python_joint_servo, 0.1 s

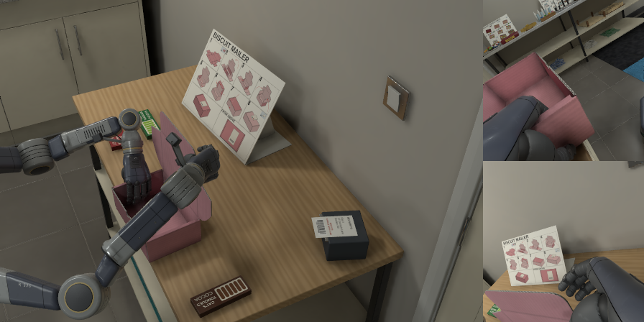R joints 28 90 -49 46 102 -67 29, 688 -111 1126, -7 86 -50, 100 8 0, 45, tips 15 17 124, 21 76 125, 4 77 125, -12 77 122, -28 79 109. L joints 14 68 -35 40 78 -105 -73, 560 108 838, -22 -9 -97, 8 99 -11, 2, tips 18 -39 123, 19 -58 125, 3 -56 124, -13 -54 120, -28 -54 109. Torso joints 459. Base. Camera 299 -1198 2092, 33 68 -65, 90 -44 0
right.servo_j([0.494, 1.568, -0.847, 0.808, 1.783, -1.170, 0.514])
right.gripper.move(0.045)
right.move_thumb(0.015, 0.017, 0.124)
right.move_index(0.021, 0.076, 0.125)
right.move_middle(0.004, 0.077, 0.125)
right.move_ring(-0.012, 0.077, 0.122)
right.move_little(-0.028, 0.079, 0.109)
left.servo_j([0.247, 1.181, -0.605, 0.692, 1.366, -1.839, -1.266])
left.gripper.move(0.002)
left.move_thumb(0.018, -0.039, 0.123)
left.move_index(0.019, -0.058, 0.125)
left.move_middle(0.003, -0.056, 0.124)
left.move_ring(-0.013, -0.054, 0.120)
left.move_little(-0.028, -0.054, 0.109)
torso.move(0.459)
base.move(0.000, 0.000, 0.000)

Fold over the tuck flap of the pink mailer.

right.servo_j([0.478, 1.536, -0.861, 0.855, 1.752, -1.122, 0.549])
right.gripper.move(0.044)
right.move_thumb(0.015, 0.018, 0.124)
right.move_ring(-0.012, 0.078, 0.122)
right.move_little(-0.028, 0.080, 0.109)
left.servo_j([0.237, 1.178, -0.610, 0.651, 1.360, -1.834, -1.273])
left.gripper.move(0.000)
left.move_thumb(0.020, -0.071, 0.105)
left.move_index(0.020, -0.037, 0.116)
left.move_middle(0.004, -0.046, 0.120)
left.move_ring(-0.012, -0.051, 0.119)
left.move_little(-0.027, -0.054, 0.109)
